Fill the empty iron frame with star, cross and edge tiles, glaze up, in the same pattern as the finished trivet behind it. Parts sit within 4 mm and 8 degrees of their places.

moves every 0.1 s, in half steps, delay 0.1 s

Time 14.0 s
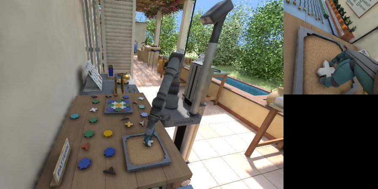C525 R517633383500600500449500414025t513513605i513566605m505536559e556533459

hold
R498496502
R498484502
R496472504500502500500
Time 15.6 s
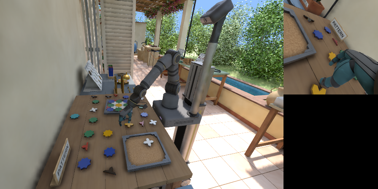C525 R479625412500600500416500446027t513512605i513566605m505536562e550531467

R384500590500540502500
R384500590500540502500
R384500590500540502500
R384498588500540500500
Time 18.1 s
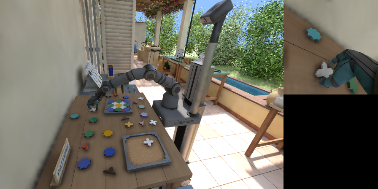C525 R416634459500600500402500519027t513512605i513566605m505536562e515558463

hold
hold
hold
Rt500504500i500497500
Rt500506500i500495500
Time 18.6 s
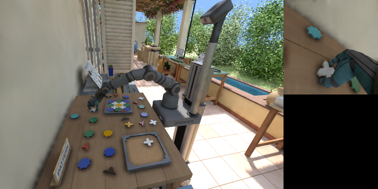C525 R416635460500600500402500519026t513512605i513566605m505536562e515559463

Ri500495500
Rt500505500i500495500
Rt500504500i500495500
Rt500504500i500495500
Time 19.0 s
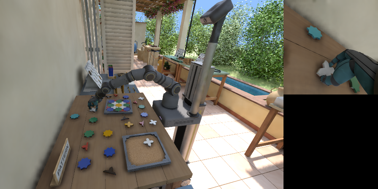C525 R416635460500600500402500519018t513518605i513561605m505536562e515559463

Rt500505500i500495500
Rt500503499i500497499
Rt501506498i501493498m500500498
Rt501508498i501492498m500500497
R500496500i501491498
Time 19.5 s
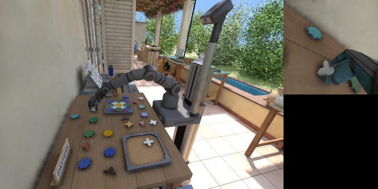C525 R416635460500600500402500519015t513520605i513558605m505536562e515559463

R500484500t500508498m500500497
R502470498500498500500i501492498m500500497
R514456486500494500500t500507499i501494499
R529448471500488500500t500504499i500496499m500500497
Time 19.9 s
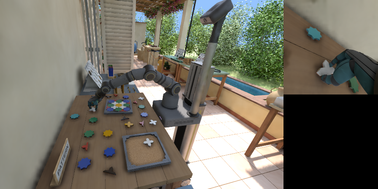C525 R416634459500600500402500519014t513520604i513557605m505537558e515558463

R549454449500480500500m500501499
R565466431500474500500i500496499
R580480416500468500500m500500501
R588488408500466498500
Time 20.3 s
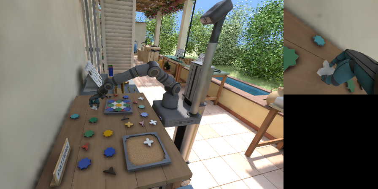C525 R422626452499600500401499510015t513520604i513558605m505537556e521550462

R592494402500464498500
R594496402500464498500
R594498402500462500500t500505499i501495499
R594500402500462498500t500506499i501494499
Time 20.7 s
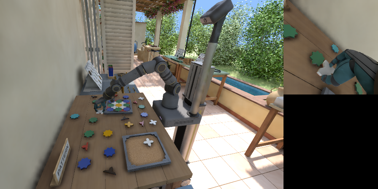C525 R437625437499600500401499490015t513520604i513558605m505537556e531543461

R594500402500462498500m500500499
R592500402500464498500
R594498402500464500500
R594498402500464500500
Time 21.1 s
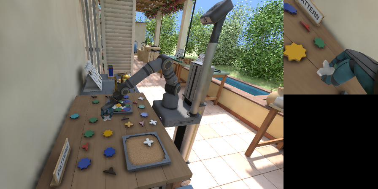C525 R453625420500600500405500469014t513520604i513558605m505537556e538539461

R594498402500462498500
R592498402500462498500
R592500402500462498500
R592500402498464500500
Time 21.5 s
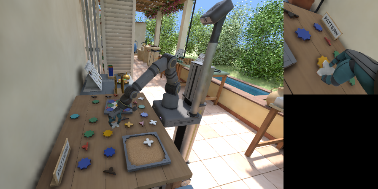C525 R468625404500600501414500450014t513520604i513558605m505537555e543537459

R592500402498464500500
R594498402498464500500
R594498402500462498500
R592500404500462498500
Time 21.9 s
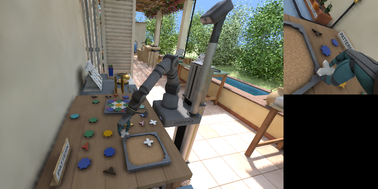C525 R484625387499600500426500433014t513520604i513558605m506537555e547537457

R588506408500464500500
R582512416498468500500
R568516429498474500500
R551516445498480498500
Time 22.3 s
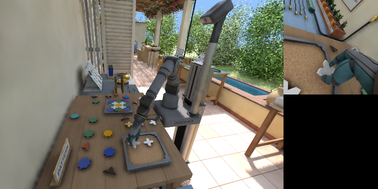C525 R499626372499600501441500419014t513520604i513558605m505537555e548539452

R531510467500488500500
hold
R504500498500498500500
hold
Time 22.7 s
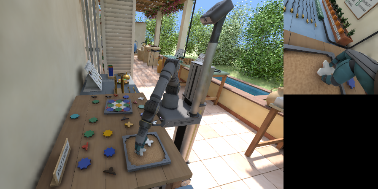C525 R506628364500600501449500414014t513520604i513558605m505537555e548542449

hold
hold
hold
R498504502t501504500i500496500
R498508502498502500500m500500501
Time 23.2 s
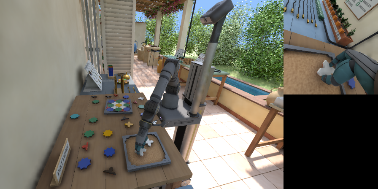C525 R506628364500600500449500414014t513520604i513558605m506537555e548542449

R498516502
R498520502
R498522504
R498518502
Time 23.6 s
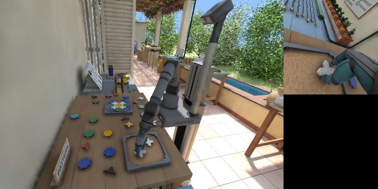C525 R506631364500600500448500414015t513520605i512558606m506537556e547542448

hold
R500504502
hold
R500500502
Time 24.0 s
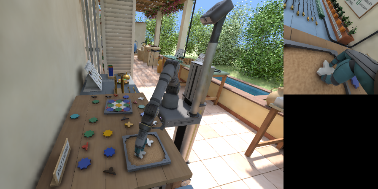C525 R506633365500600500448500414015t513520605i512558606m506537556e547543447

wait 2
Rt500502499i501498499
Rt500501500i500501500
Rt500499500
Rt500498500i500502500
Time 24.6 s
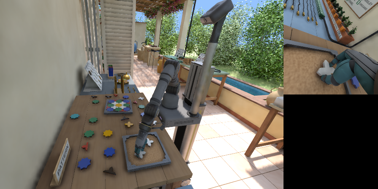C525 R506633364500600500448500414017t513518605i513560606m506537556e547543447

Rt500497500i500502500
Rt500497500i500503500
Rt500492500i500508500m500500502
Rt500495500i500507500m500500504
Ri500504500m500500505
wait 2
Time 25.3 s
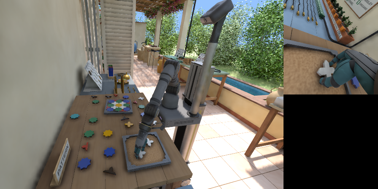C525 R506633365500600500448500414027t513512605i513567606m506537560e547543447

Rm500500501
R498492502
R498478502
R500464506500496500500
R504458514500490500500
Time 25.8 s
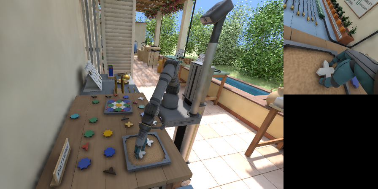C525 R506632365500600500448500414027t513512605i513567606m505537562e547543448

R507464528502480500500
R513474542502468500500
R517484554502460500500
R519490560500454498500
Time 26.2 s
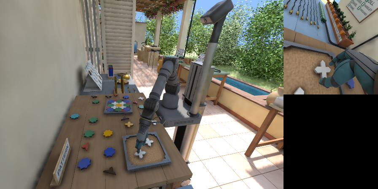C525 R507626368500600500456500410027t513512605i513567606m505537562e545539454

R519494562500450498500
R519496564500450498500
R521496564500448500500
R521498564500450498500
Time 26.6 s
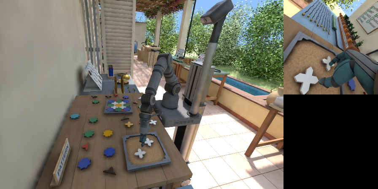C525 R510625378500600501482501402027t513512605i513567606m505537562e538537466

R521498564498448498500
R521498564498448498500
R521498564498448498500
R521498564500450498500
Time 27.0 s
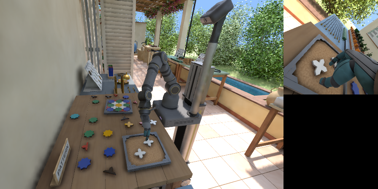C525 R514625388499600500511500401027t513512605i513567606m505537562e531537477

R521500564500450498500
R521500566502450498500e487508542
R521500566500448498500e491508538
R521498566500448500500e493506536
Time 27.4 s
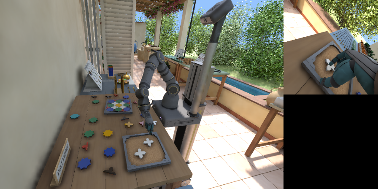C525 R517625399499600500538500408027t513512605i513567606m505537562e528539486

R521498564500448500500
R521500564502450500500
R519500564502450498500
R519500564502450498500
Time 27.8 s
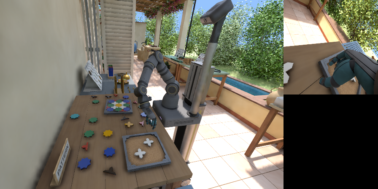C525 R521625409499600499564500423027t513512605i513567606m505537562e527539492

R521500566502450498500
R521502566500450498500
R521504562500450500500
R519506560500452500500
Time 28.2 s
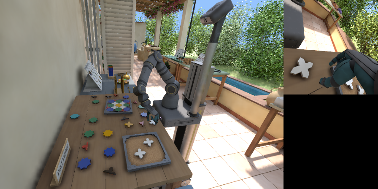C525 R524625420500600500583500444027t513512605i513567606m505537562e526540496

R517506552502458500500
R513506544502466500500
R509504530502476500500
hold
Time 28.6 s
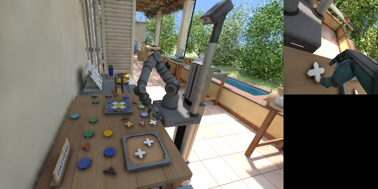C525 R527626429499600500594500466027t513512605i513567606m505537562e526541499

hold
hold
hold
R498514502
R500528502
